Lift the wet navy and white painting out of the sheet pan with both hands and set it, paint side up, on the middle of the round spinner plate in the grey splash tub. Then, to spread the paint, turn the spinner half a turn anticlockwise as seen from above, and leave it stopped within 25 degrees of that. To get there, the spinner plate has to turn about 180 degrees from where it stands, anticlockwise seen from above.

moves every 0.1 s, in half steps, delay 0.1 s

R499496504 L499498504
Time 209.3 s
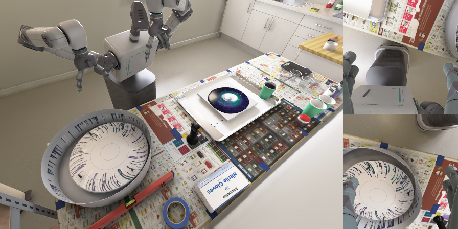C549 R405621406500600500566500575126t500425646i512574647m488574647e325589450 L483599445500600500434500425126t500575645i512426647m488426647e517574527

R500496502
R498496498500500498500
R493498491499502496500
R490498482499502492500e492520483
R486500474499502490500e487530476
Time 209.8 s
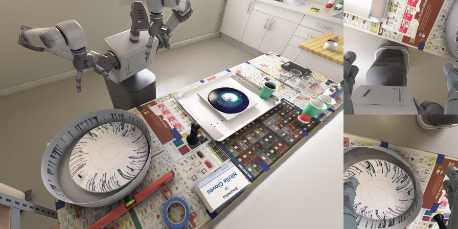C549 R404621404503600500567498574126t500425646i512574647m488574647e324591449 L483599445500600500434500425126t500575645i512426647m488426647e517574527

R483502463500504486500e486536472
R482504455500504484500e486544470
R481508449502504484500e487552462
R482514443503504482500e488558456
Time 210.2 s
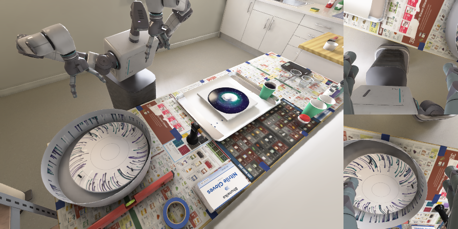C549 R401623396512599500568491573126t500425646i512574647m488574647e321597445 L483599445500600500434500425126t500575645i512426647m488426647e517573527

R485520435503504482500e491564452
R487528432503504480500e495570447 L499496504
R494536428503502482500e504572440
R505540422502502484500e514574431
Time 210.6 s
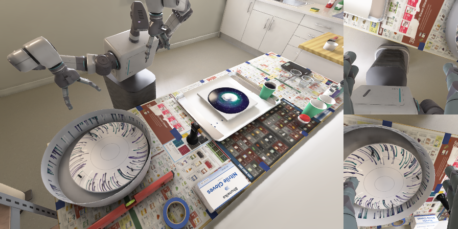C549 R399628382526597503568480571126t500425646i512574647m488574647e319610437 L483599445500600500434500425126t500575645i512426647m488426647e517574527

R517546422502500486500e525572427
R529550421502498488500e535570424
R541550423501496492500e545560424
R555550427501494496500e560550418
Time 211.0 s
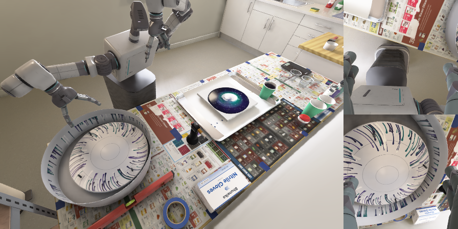C549 R403638365535594505565472571126t500425646i512574647m488574647e322625423 L483599445500600500434500425126t500575645i512426647m488426647e517573527

R569546429498492500500e568540419
R578538432495490505500e578526422
R582530437491490509500e583512427
R583522439488492512500e588502432
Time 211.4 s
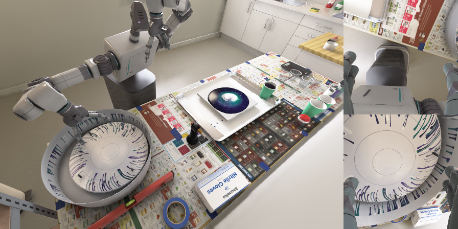C549 R417648350533594507561473575126t500425646i512574647m488574647e335633408 L483599445500600500434500425126t500575645i512426647m488426647e517574527

R577512438484494516500e589484442 Le499500494
R566506431481496522500e588468450
R546500418478502527500e589456456
R529490409475506533500e588446466
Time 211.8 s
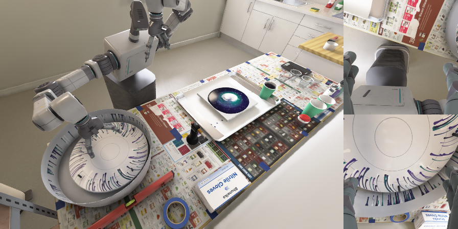C549 R433651333518598496560492579126t500425646i512574647m488574647e357628394 L483599445500600500434500425126t500575645i512426647m488426647e517573527

R500486413475506537500e576444478 Le499506492
R479484420476502541500e572442488
R457494431481498548500e566452491
R444504441488492555500e566458493
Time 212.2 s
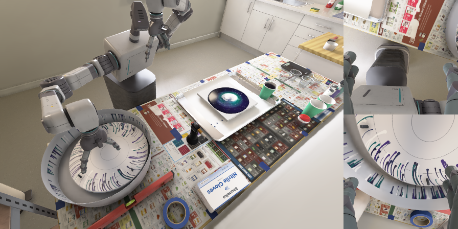C549 R430650317494598482561518577126t500425646i512574647m488574647e367620391 L483599445500600500434500425126t500575645i512426647m488426647e517573527

R436506453496488558500e563468495
R429502462502486557500e559474496
R429490472505488553500e553478497
R433476476505492547500e552476501
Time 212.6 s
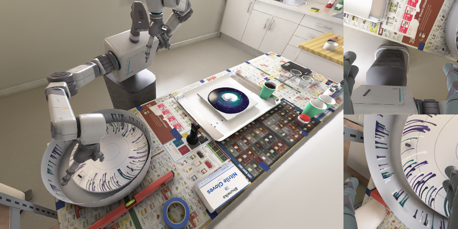C549 R416651307458588479542539582126t500425646i512574647m488574647e378612391 L483599445500600500434500425126t500575645i512426647m488426647e517574527

R440468483506494543500
R447464488505496537500
R457464492504498531500
R464466495502500527500
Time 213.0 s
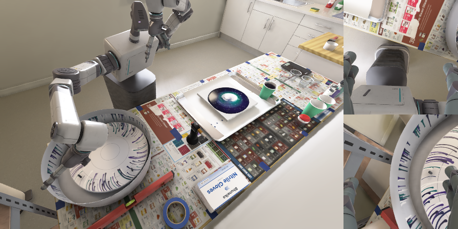C549 R403644303435574481527546585126t500425646i512574647m488574647e385608391 L483599445500600500434500425126t500575645i512426647m488426647e517573527

R474472498501500518500
R484478502500500512500
hold
hold
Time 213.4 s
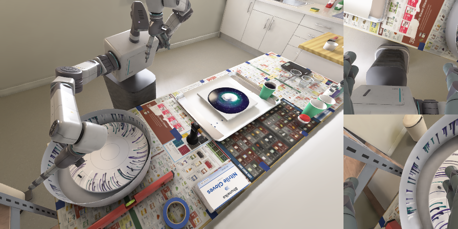C549 R399639302427566481521548585126t500425646i512574647m488574647e388606391 L483599445500600500434500425126t500575645i512426647m488426647e517573527

R499496504
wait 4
R497494508
R497492510
hold
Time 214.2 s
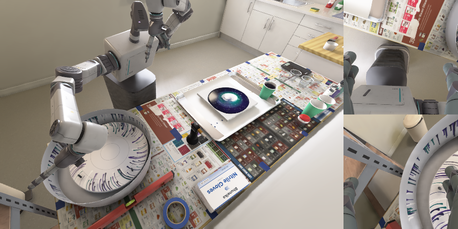C549 R398639302427566481521548585126t500425646i512574647m488574647e388606392 L483599445500600500434500425126t500575645i512426647m488426647e517573527

hold
hold
R499504504
R499514504502500502500
R499530504
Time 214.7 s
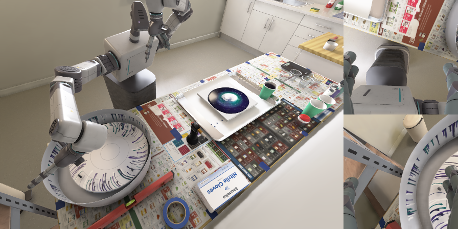C549 R398639302427566481521548585126t500425646i512574647m488574647e387606392 L483599445500600500434500425126t500575645i512426647m488426647e517573527

R499546504
R499566504
R499576504
R499576504
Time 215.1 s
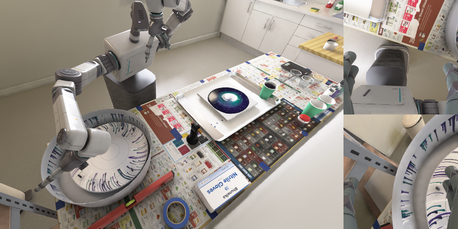C549 R398649302426565482521547586126t500425646i512574647m488574647e386610390 L483599445500600500434500425126t500575645i512426647m488426647e517573527

R499570506
R499556504
R498546502
R494528497
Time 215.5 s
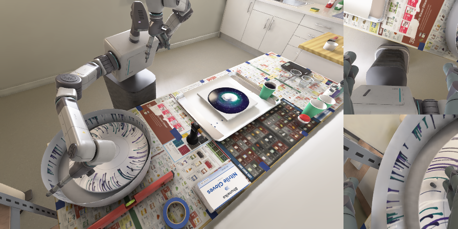C549 R398664302426565482521547586126t500425646i512574647m488574647e385616389 L483599445500600500434500425126t500575645i512426647m488426647e517573527

R489514492
R486504488
R486498486
R488494486
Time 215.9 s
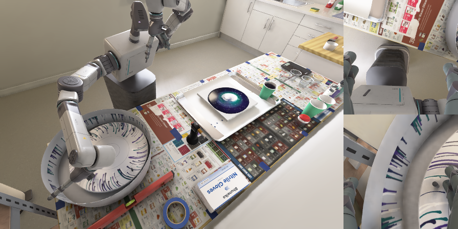C549 R396669300426565482521547586126t500425646i512574647m488574647e386618388 L483599445500600500434500425126t500575645i512426647m488426647e517573527

R488494488
R487496490
R487496490m500497501
R489496490m500497501
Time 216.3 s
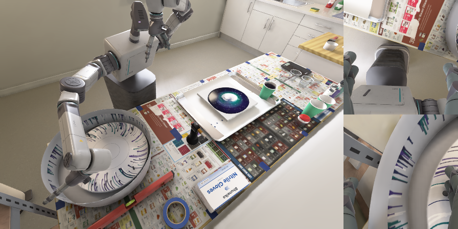C549 R394669297426565482521547586126t500425646i512574647m488576646e387619388 L483599445500600500434500425126t500575645i512426647m488426647e517573527

R493494495m500499501
R496494499
hold
hold
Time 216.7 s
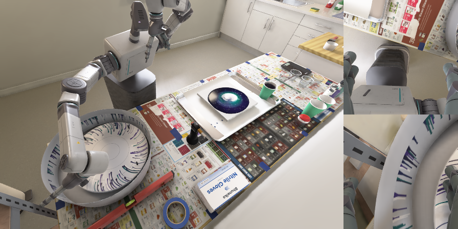C549 R393669295426565482521547586126t500425646i512574647m488574647e389619388 L483599445500600500434500425126t500575645i512426647m488426647e517573527

hold
hold
hold
hold
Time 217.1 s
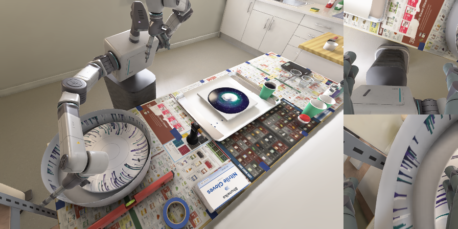C549 R393669295426565482521547586126t500425646i512574647m488574647e389620388 L483599445500600500434500425126t500575645i512426647m488426647e517573527

hold
hold
hold
hold
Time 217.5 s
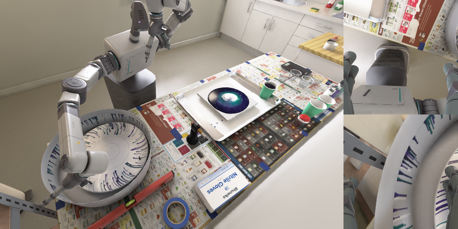C549 R393669295426565482521547586126t500425646i512574647m488574647e389620388 L483599445500600500434500425126t500575645i512426647m488426647e517573527

hold
R505494507498498500500
R513494508496496499500
R525492512494492501500
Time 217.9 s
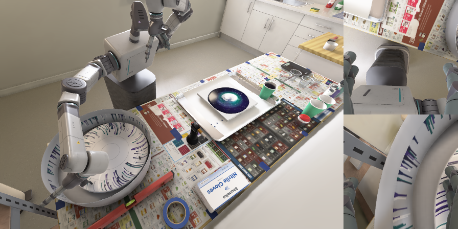C549 R393669295426565481520547586126t500425646i512574647m488574647e388619388 L483599445500600500434500425126t500575645i512426647m488426647e517573527

R536492513492488501500
R555490514490482503500e498500502
R565488513485478504500e500502500
R569488510483474504500
